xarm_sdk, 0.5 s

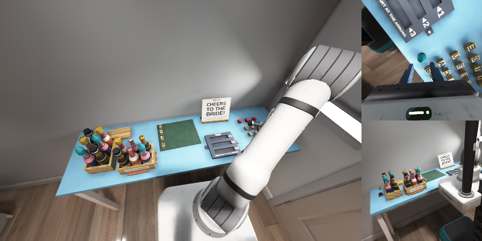R 353 -365 91, 1 0 -100, 91 -42 0, 43. Base. Head -8 49. Camera 1 139 765, 65 -9 -75, -14 -99 0
arm.set_servo_cartesian([352.8, -364.6, 90.6, 179.8, -0.2, 65.4])
arm.set_gripper_position(330)
base.move(0.0, 0.0, 0.0)
head.move(-8.0, 48.6)

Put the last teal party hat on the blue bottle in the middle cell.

arm.set_servo_cartesian([353.9, -364.9, 77.2, 179.9, -0.4, 65.4])
arm.set_gripper_position(307)
base.move(-0.1, 0.0, 0.0)
